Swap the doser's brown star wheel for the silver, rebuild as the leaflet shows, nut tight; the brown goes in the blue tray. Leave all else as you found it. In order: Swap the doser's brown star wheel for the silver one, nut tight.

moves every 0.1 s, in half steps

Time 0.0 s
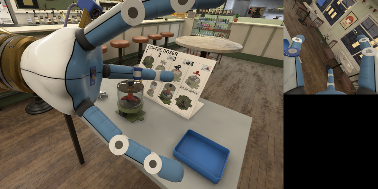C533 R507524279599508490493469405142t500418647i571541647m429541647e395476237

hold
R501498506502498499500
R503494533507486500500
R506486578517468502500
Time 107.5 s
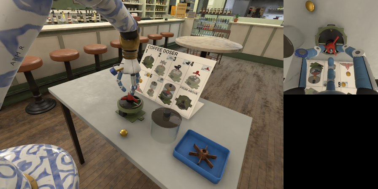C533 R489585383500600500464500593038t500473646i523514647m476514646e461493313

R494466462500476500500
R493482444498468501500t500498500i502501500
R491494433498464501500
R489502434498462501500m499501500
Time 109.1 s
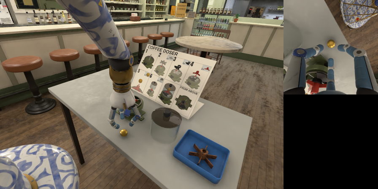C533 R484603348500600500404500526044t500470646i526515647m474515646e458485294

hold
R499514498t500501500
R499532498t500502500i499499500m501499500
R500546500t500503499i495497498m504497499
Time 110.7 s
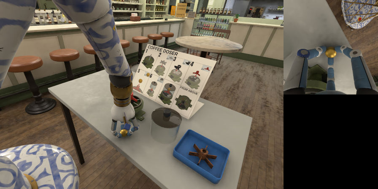C533 R484616348500600500404500527027t500478646i518510647m481511646e465490300

Rt500504500i499500499m504498500
Rt500504500i500500499m499500500
Rt500504498i492496496m506497497
Rt500507496i487492494m511494494
Rt500508496i486492494m513493494
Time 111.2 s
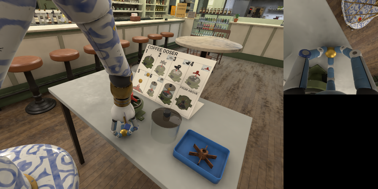C533 R484616348500600500404500527025t500480646i517510646m481511646e465490300

hold
hold
R500478500500494500500m511494495
R500454500500486500500
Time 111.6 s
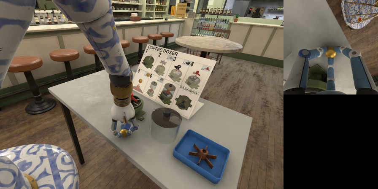C533 R484615348500600500403500525023t500480646i517509646m482510646e465489299

R499438503498474501500
R500432507498466501500m512494495
R503428512498462501500t500510496i485492493m514493494
R503428517500460500500t500511495i484491492m516492493
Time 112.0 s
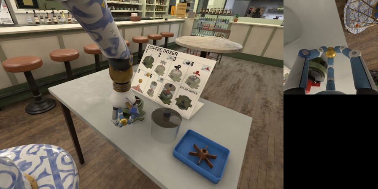C533 R484600349500600500400500503023t500480646i517509646m482510646e459485292

R504432523500460500500t500512495i483491491m517492492
R505434532498460501500
R506440543498460501500
R508448549500460500500
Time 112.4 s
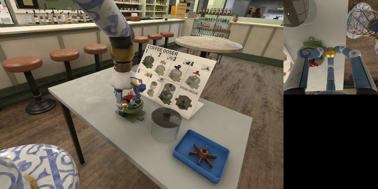C533 R485588354500600499403500476023t500480646i517509647m482510646e457483291

R510458557500462500500
R510466564500462500500
R511476570500460500500
R511486570500460500500
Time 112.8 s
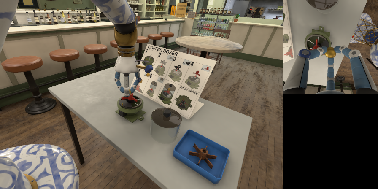C533 R487579369500600500416500446023t500480646i517509647m482510646e463488297

R511496570500462500500
R511504566500464500500
R508518549502470499500
R505526527502478499500
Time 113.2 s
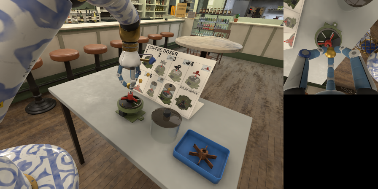C533 R489579382500600499431499427023t500480646i516509647m482510646e471496306

R502518511502488499500
hold
R500500500
hold
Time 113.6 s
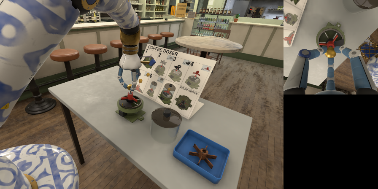C533 R489582384500600500437500422023t500480646i516509647m482510646e472498307

hold
R499502498
R499504498
R502508499
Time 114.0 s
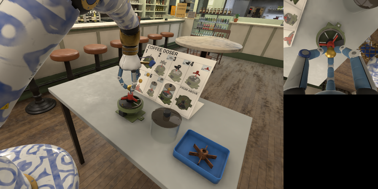C533 R489583384500600500437500422023t500480646i516509647m482510646e472498307

R500510500
R500510500
R499510498
R499512498
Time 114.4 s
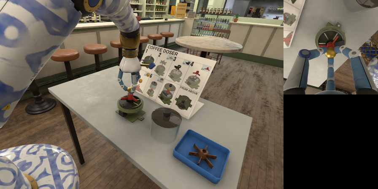C533 R489585384500600500437500422023t500480646i516509647m482510646e472499308

R500510500
R502510499
R500498500
hold
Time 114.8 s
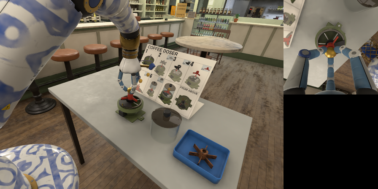C533 R489586384500600500437500422023t500480646i516509646m482510646e473499308

hold
hold
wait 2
R500500500500512500500t500513494i482491491m518491491
R500500500500532500500t500514493i481491490m519491490
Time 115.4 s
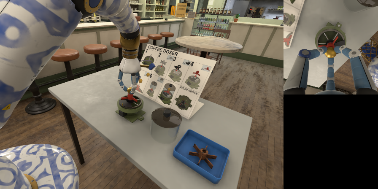C533 R489586384500600500435500424023t500480646i516509646m482510646e472499308

R500498500500564500500m519490490
R500498500502592499500
R500498500502606499500
R500498500503608501500
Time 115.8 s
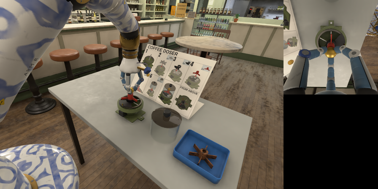C533 R489586384500600500403500475023t500481646i517509647m483511646e468496310

R500498500503608501500
R500498500500608500500
R500498500500610500500
R500498500502610499500
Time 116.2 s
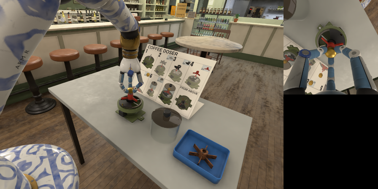C533 R489586384500600500415500553023t500481646i517509647m483511646e463494312

R500498500502608499500
R501498502502608499500
R503498501502608499500
R502498499502608499500
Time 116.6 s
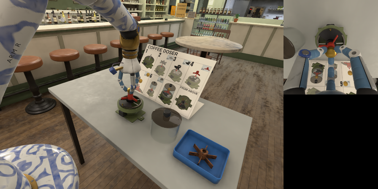C533 R489586384500600500480500598023t500481646i517509647m483511646e458493315

R502496499503608501500
R502496499501610502500i479492489m517488490
R502498499500610500500
R502498499500608500500
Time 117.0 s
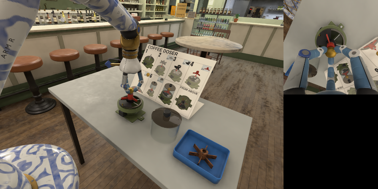C533 R489586384500600500557500582023t500481646i517509647m483510646e454492317

R502496499502608499500
R502496499502608499500
R502496499502608499500
R502496499500608500500
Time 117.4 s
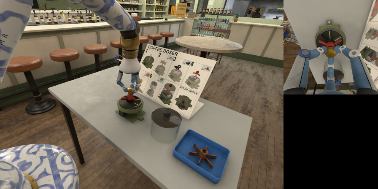C533 R489587384500600500599500516023t500480646i517509647m483510646e450492320

R501496497500608500500
R501496497502610499500
R501496497502610499500
R501496497500608500500
